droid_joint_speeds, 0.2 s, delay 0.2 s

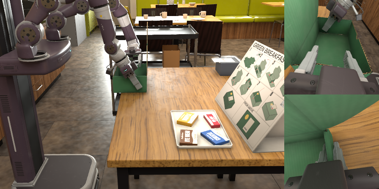R joints -12 37 23 107 21 -19 -10, 511 -119 36, 51 -1 -86, 0 -100 1, 13. L joints 16 63 13 85 -110 -79 14, 475 92 80, 1 -96 -29, -100 1 -10, 64. Torso joints 686. Base. Camera 558 -1409 520, -2 92 -38, 100 2 -2

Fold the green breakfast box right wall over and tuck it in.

[-0.01, 0.01, -0.01, 0.00, 0.05, 0.02, -0.05, 1.00, 0.00, 0.00, 0.00, 0.00, 0.00, 0.00, 0.00, 0.31, 0.000, 0.000, 0.000, 0.00]
